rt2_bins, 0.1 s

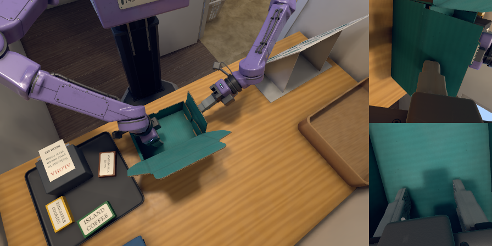R 482 -148 18, 0 27 -96, 100 1 0, 60. L 490 30 105, 1 -82 -57, 0 -57 82, 0. Base. Camera 748 -216 713, -35 25 -90, 46 89 7

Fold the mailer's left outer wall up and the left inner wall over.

0 128 128 128 128 128 128 93 128 128 128 128 128 128 254 128 128 128
